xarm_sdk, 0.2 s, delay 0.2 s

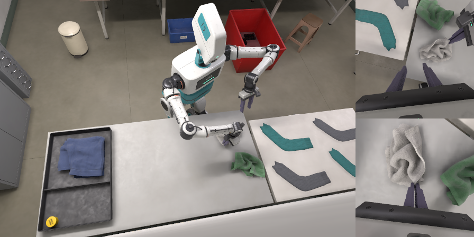R 498 -82 42, 0 -1 -100, 99 -14 0, 5. L 416 151 179, 31 -5 -95, -15 -99 0, 55. Base. Camera 637 -738 1429, -32 33 -89, 62 78 7
right.set_servo_cartesian([498.0, -82.2, 42.3, 179.9, 0.5, 81.8])
right.set_gripper_position(30)
left.set_servo_cartesian([415.8, 151.4, 179.4, 179.9, -18.1, -8.4])
left.set_gripper_position(368)
base.move(0.0, 0.0, 0.0)

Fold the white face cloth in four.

right.set_servo_cartesian([489.5, -97.5, 49.9, 179.8, -0.1, 73.7])
right.set_gripper_position(0)
left.set_servo_cartesian([415.7, 151.2, 179.4, 179.9, -18.1, -8.4])
